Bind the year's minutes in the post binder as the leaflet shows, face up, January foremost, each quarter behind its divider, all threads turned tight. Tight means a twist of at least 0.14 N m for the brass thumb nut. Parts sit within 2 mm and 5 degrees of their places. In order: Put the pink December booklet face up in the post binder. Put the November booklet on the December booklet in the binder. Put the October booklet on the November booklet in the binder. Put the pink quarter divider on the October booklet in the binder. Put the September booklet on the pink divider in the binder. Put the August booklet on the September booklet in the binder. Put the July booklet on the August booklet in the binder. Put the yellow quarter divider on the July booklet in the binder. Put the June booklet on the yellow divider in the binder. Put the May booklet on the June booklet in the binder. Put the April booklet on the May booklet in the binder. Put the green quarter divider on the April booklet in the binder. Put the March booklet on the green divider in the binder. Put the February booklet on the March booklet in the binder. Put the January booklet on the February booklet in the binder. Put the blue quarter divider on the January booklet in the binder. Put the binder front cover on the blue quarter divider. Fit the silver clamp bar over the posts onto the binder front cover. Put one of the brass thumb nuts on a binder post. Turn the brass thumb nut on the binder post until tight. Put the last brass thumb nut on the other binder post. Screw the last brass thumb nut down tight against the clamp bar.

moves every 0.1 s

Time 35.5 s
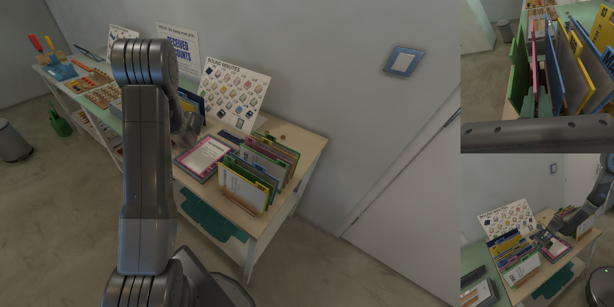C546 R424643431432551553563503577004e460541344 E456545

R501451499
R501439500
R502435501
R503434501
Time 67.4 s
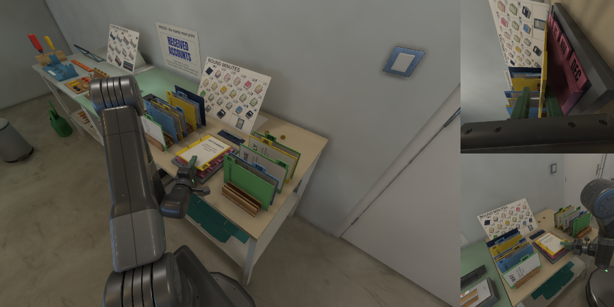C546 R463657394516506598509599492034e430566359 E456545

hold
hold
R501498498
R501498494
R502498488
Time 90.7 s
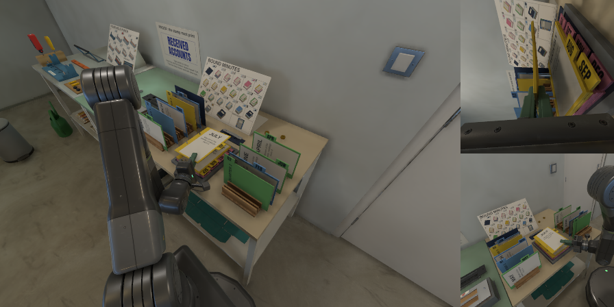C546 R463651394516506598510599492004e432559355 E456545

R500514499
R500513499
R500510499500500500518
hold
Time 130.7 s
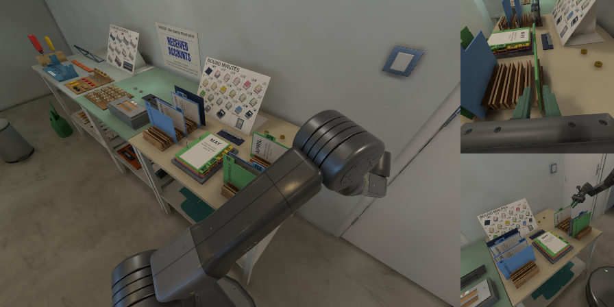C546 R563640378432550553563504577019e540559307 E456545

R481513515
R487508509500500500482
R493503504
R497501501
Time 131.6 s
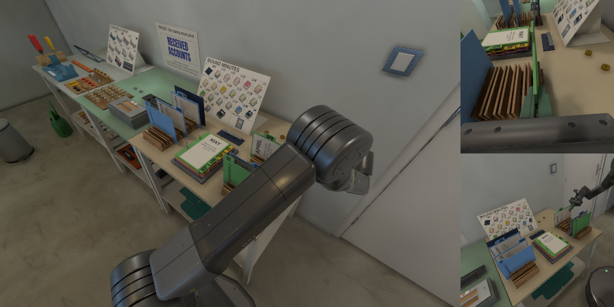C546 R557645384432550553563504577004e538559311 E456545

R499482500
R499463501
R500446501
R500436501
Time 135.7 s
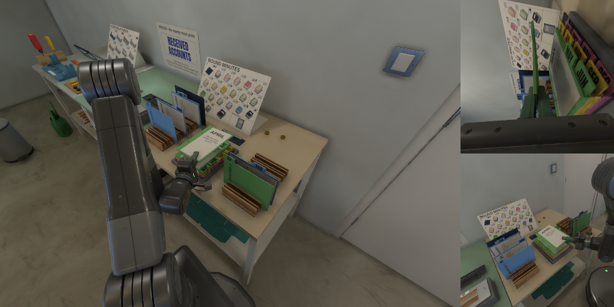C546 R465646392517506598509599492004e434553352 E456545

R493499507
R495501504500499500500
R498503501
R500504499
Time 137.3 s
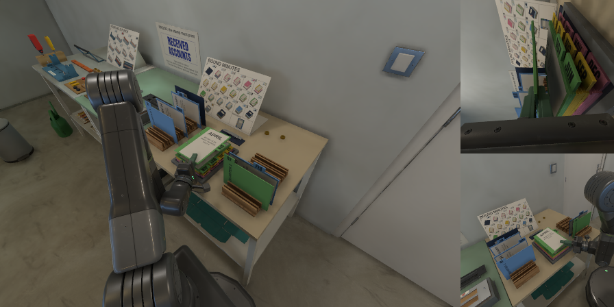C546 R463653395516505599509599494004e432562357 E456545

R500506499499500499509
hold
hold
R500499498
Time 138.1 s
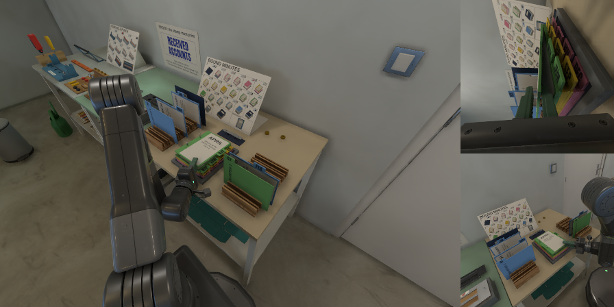C546 R464655389516506599510599492013e431565359 E456545

R507497467
R507494468
R506482475
R504468483500500499506
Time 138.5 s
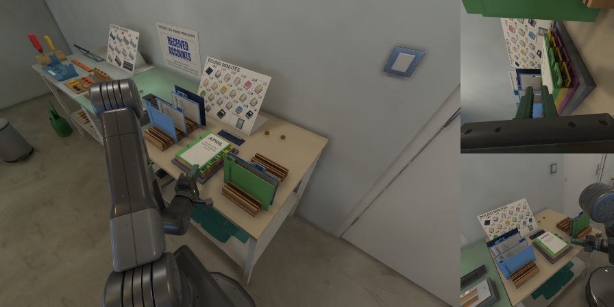C546 R467649377516506599510599492013e429568360 E456545

R503453492501498498500
R503445499501497496500
R507441506501494493500
R512440512501491490500
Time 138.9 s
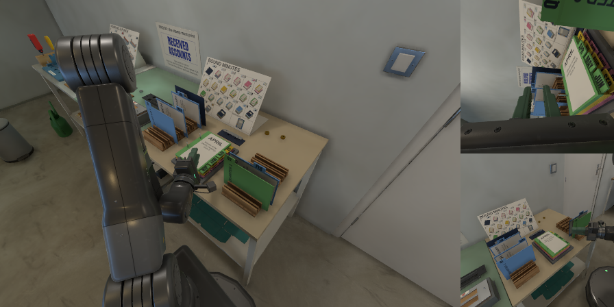C546 R468630378511505599516599494019e441539340 E456545

R519442513502488486500
R526447512502485482500
R531459508502484480500
R534475503502484480500
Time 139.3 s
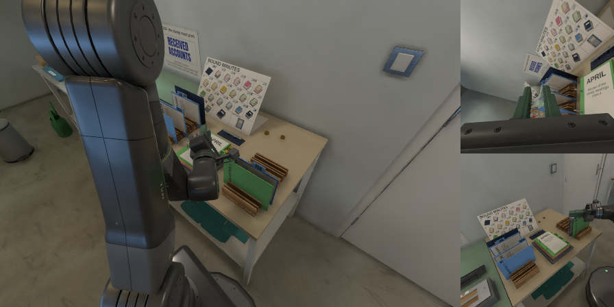C546 R480607383489501599543590503019e465518311 E456545

R535489500502484481500
R538496496502484481500
R540500492502483480500
R542501485502481478500
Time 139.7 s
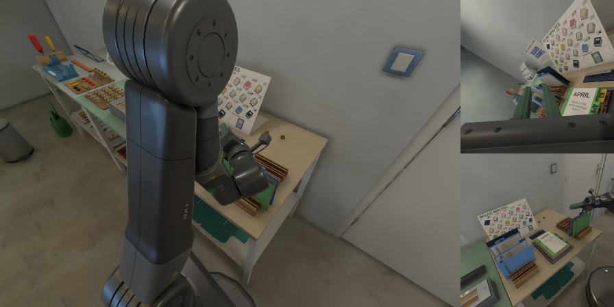C546 R494605382470504595562577516019e485519304 E456545

R544502477503480476500
R543503468503478474500
R541503462502477473500
R539504459502476472500
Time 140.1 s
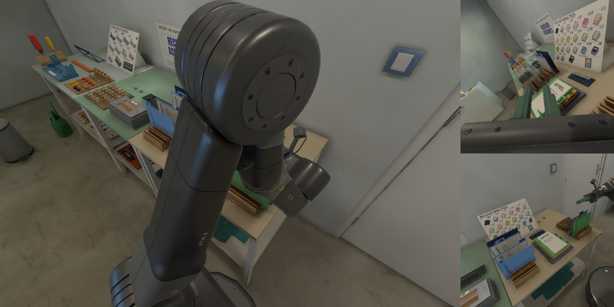C546 R515606368443519580578545544019e501522294 E456545

R539505457503476472500
R537505457502478474500
R535507457502480476500
R528516461502482479500
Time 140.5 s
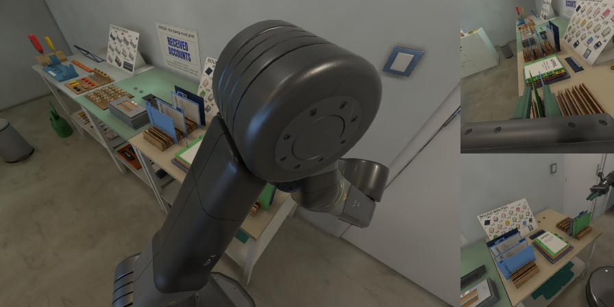C546 R531609349432540562571514569019e509524285 E456545

R522527467501486484500
R513537476501490489500
R506542484501494493500
R501544491500497496500
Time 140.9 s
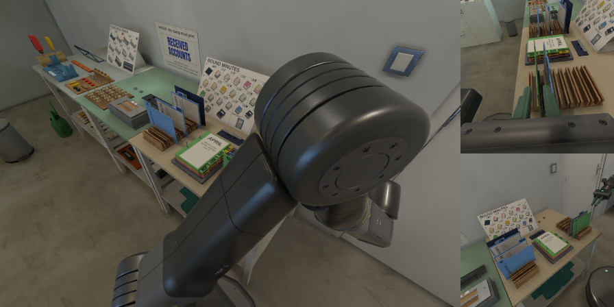C546 R537625339432549554563503577019e518529283 E456545

R498542496
R497532499
R498519500
R498508500
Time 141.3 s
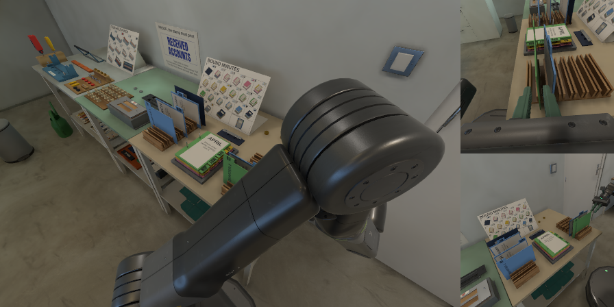C546 R537637339432549554563503578019e526535284 E456545

hold
R499500500
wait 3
R498499501
hold
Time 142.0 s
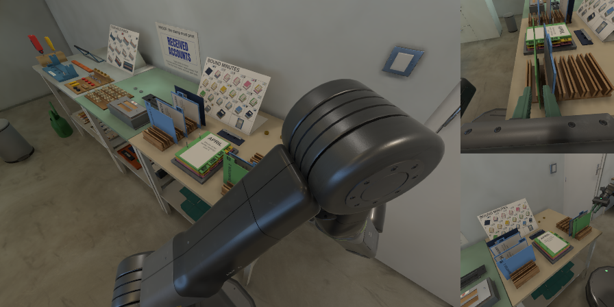C546 R537638339432550554563503577019e527536284 E456545

R498500501
hold
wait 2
R493503504
R487508509
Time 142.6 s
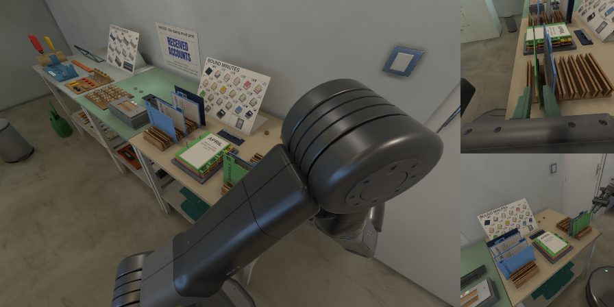C546 R536638340432550554563503577019e527536285 E456545

R481513515
R478515517
R480513514
R486508510500500500482
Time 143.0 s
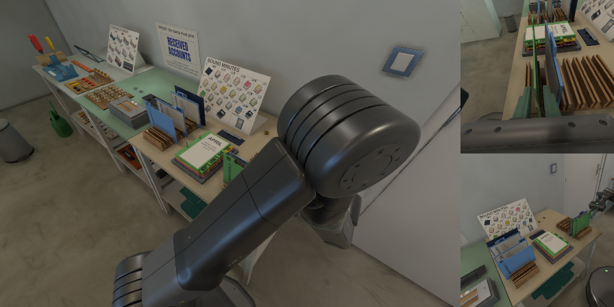C546 R528644346432550553563503578019e527537290 E456545

R493504505
hold
hold
R499498500
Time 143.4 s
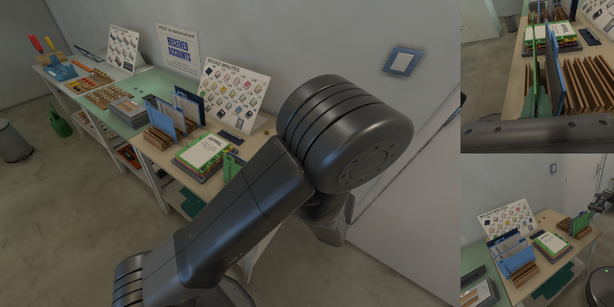C546 R526645347431550553563504578003e527538292 E456545

R499494500
R499485500
R500467501
R500450501
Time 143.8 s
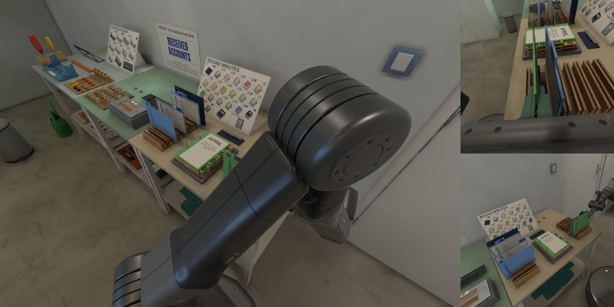C546 R526638347432550553563504578002e522534290 E456545

R500438502
R500433502
R500432502
R500435503
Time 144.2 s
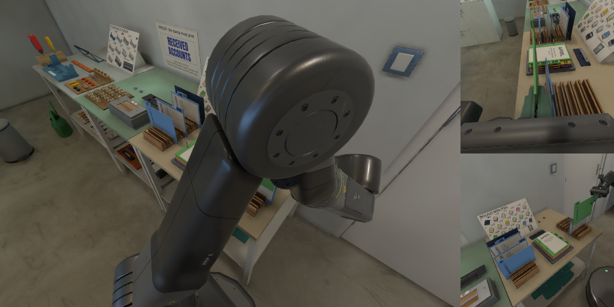C546 R527611348432550553563503577002e506522285 E456545

R500448506500501503500
R499464512500503505500
R497483522500508510500
R492498530499512515500
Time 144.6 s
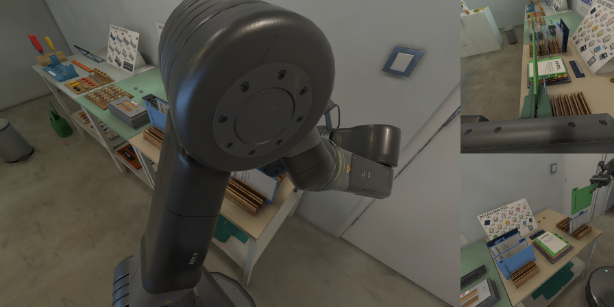C546 R527595353431546557567508574002e500519284 E456545

R484507537498518521500
R476509541498522526500
R469509543498525529500
R465509542497526531500
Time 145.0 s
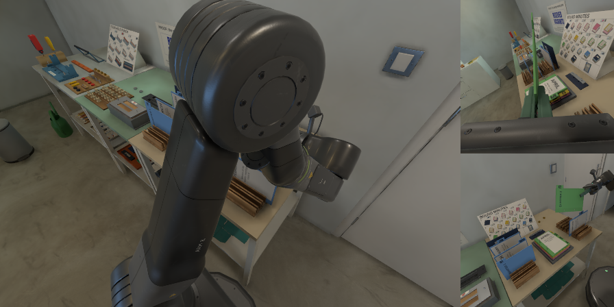C546 R519598370439524575577537551002e500521291 E456545

R459507539497526531500
R455506534497526530500
R454504527497524528500
R455503522497521526500
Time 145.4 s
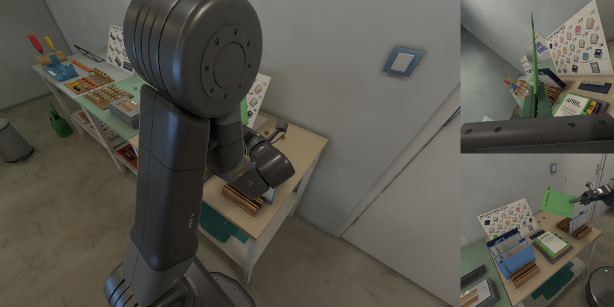C546 R501601385464505593567571522002e488519301 E456545

R457502518497519523500
R458503515498519522500
R459507512498518521500
R460514509498518521500
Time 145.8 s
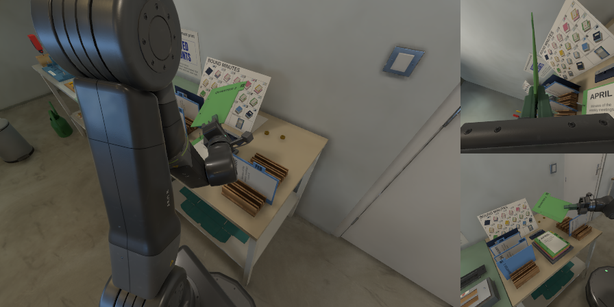C546 R484602392490501600543590504002e468517307 E456545

R463523505498517521500
R467533501498516520500
R474542497498513516500
R481547493498509511500
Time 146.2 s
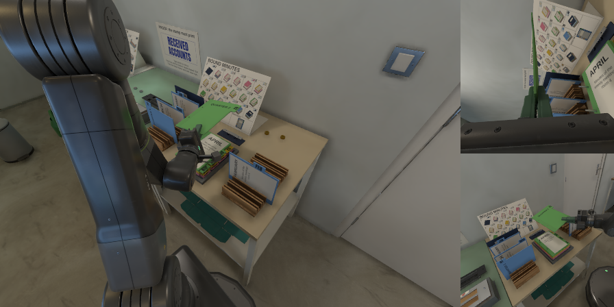C546 R470616393513504599515599494002e450522319 E456545

R488549492499505506500
R494550494
R497548496500501501500
R499542498
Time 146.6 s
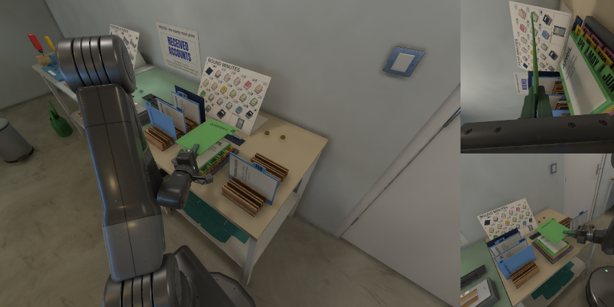C546 R467634390517506598510599492002e439542344 E456545

R500530499
R501517499
R501507498
hold
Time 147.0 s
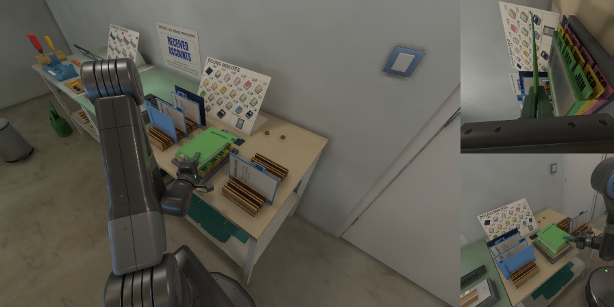C546 R467646390517506598509599492002e436554353 E456545

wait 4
R500499498
hold
hold
hold
R499499500
R497499502
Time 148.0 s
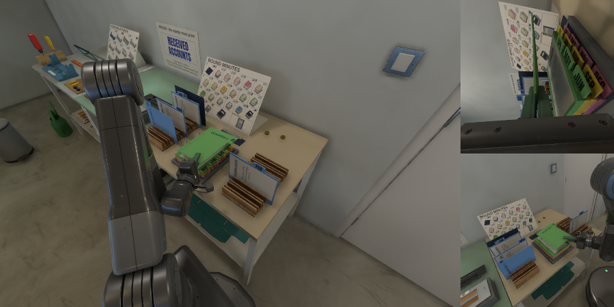C546 R467646390517507598509599492002e436554353 E456545

R494499505
R492499508501499500500
R492499508
R493499507
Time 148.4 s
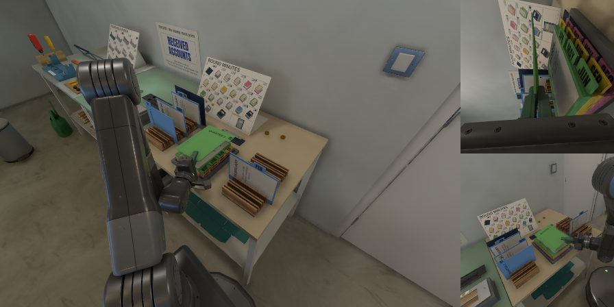C546 R465646393517506598509599492002e434553352 E456545

R495501504
R497503501
R499504499
R500504499
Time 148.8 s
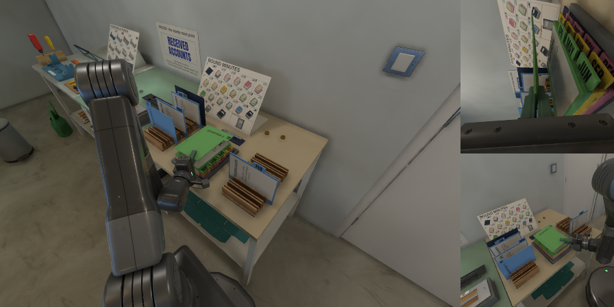C546 R463647395516506598509599492002e433554352 E456545

R501505499
R500505499
R500503499
hold
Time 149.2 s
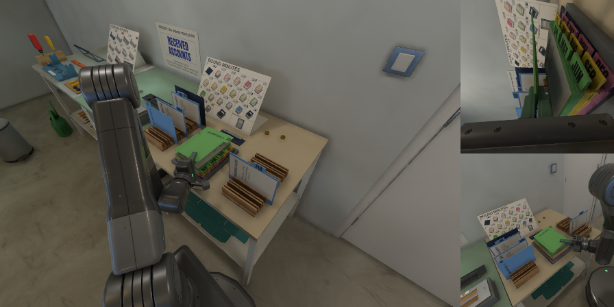C546 R463650395516506598509599492002e433557354 E456545

hold
hold
R500503499
R500507498
R500509499
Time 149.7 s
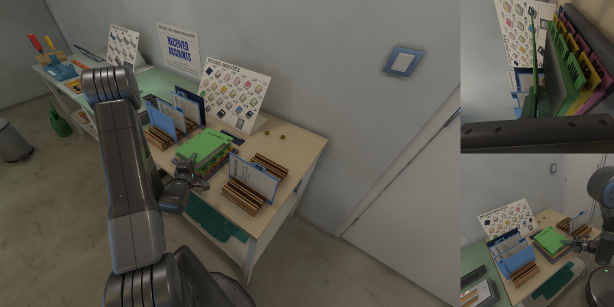C546 R463651395516506598509599492002e432559355 E456545

R500507499500500500510
R500504498
hold
hold
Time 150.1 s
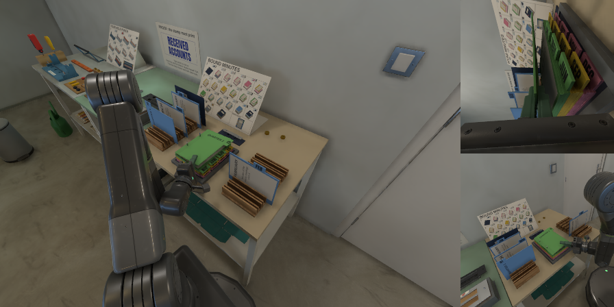C546 R463654395516506598509599492007e432562357 E456545

R501499499
hold
R500499498
R500499494
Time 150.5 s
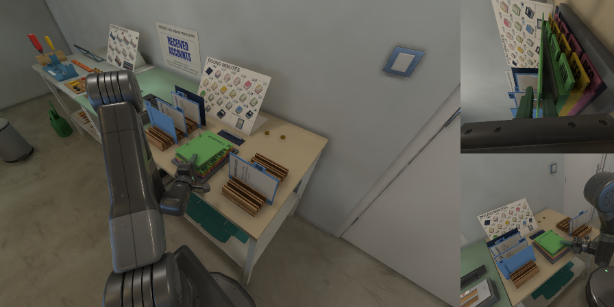C546 R463654395516506598509599492013e432562357 E456545

R502499489
R505498479
R507498471
R507497467
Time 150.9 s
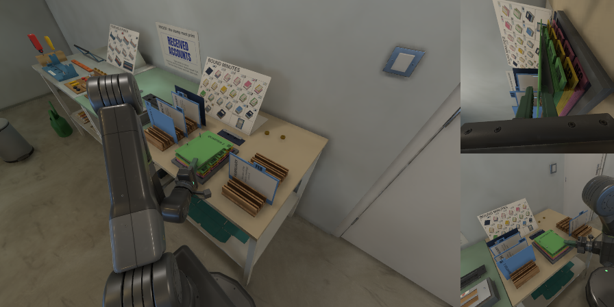C546 R465653387516506598509599492012e430565359 E456545

R507495468
R505487475501500499500
R503477485501499498506
R498466494501497496500
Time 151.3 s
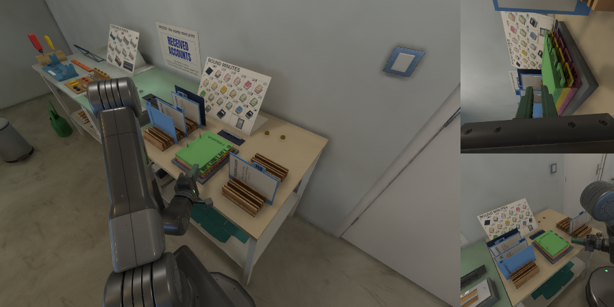C546 R467648377516506599510599493012e429565359 E456545

R494458502501494492500
R486455511501489486500
R479456520502484481500
R474462530503479476500
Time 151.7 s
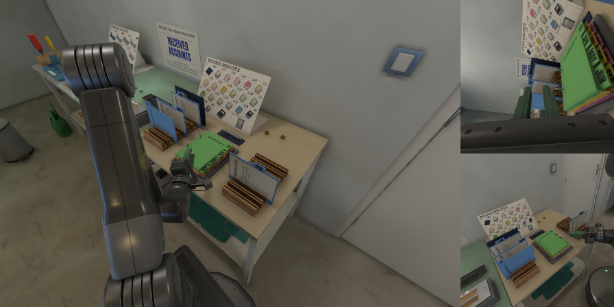C546 R461630382502503600529596497018e439541342 E456545

R472471539503476472500
R474483547503474469500
R477494551503473468500
R480500553503473468500
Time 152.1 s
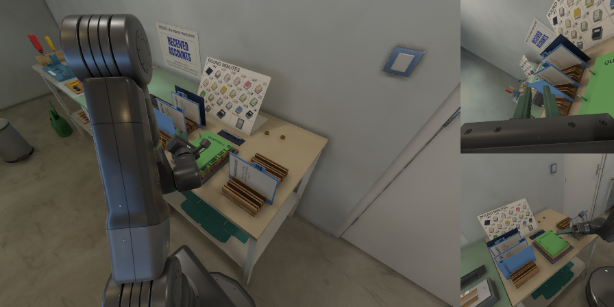C546 R450622401467505594564574519018e455530332 E456545

R481503553503473468500
R483504552503473468500
R486505551502474469500
R493507546502475470500
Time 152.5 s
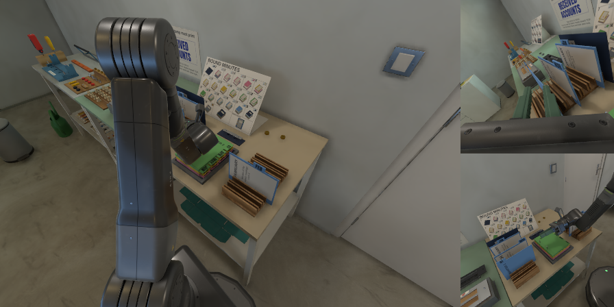C546 R443623420442520579578543546018e464532334 E456545

R500511540503476471500
R509517533503479475500
R514522526502483479500
R515523519501489486500
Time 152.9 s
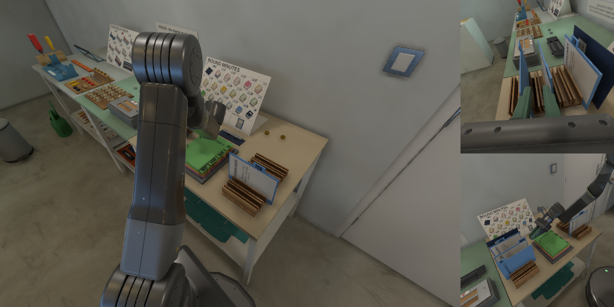C546 R445630438432545558567509573018e473539342 E456545

R512521513500494492500
R507516507500497496500
R503509503
R501504500
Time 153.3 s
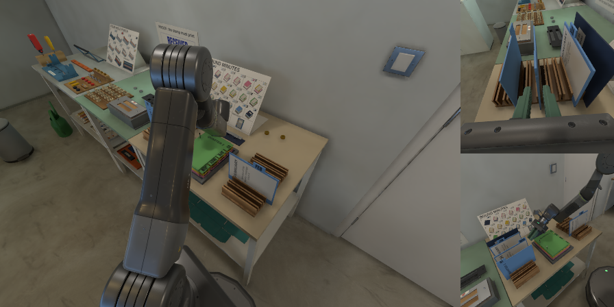C546 R448637442432550554563503577018e476545346 E456545

hold
hold
hold
R494503503
R488507508
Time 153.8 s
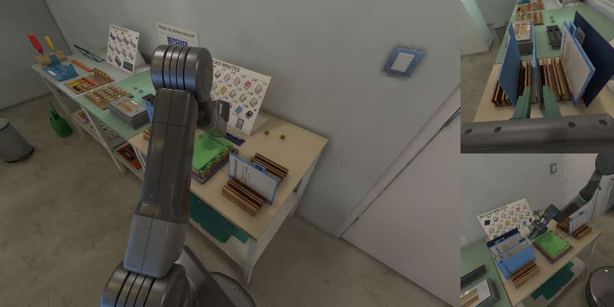C546 R448638443432550554563503577018e475546347 E456545

R481512513
R479515515
R482513513
R487508509500500500482
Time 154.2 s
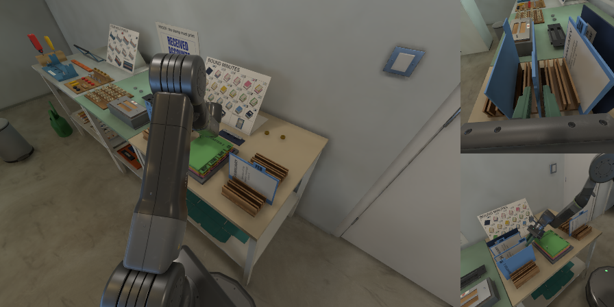C546 R440644449432550553563504577018e471551353 E456545

R494503504
hold
hold
hold
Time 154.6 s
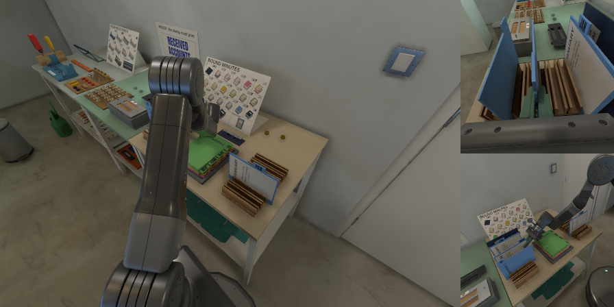C546 R438645450432550553563504577004e470553354 E456545

hold
R500497499
R500493499
R500485499
R501468500
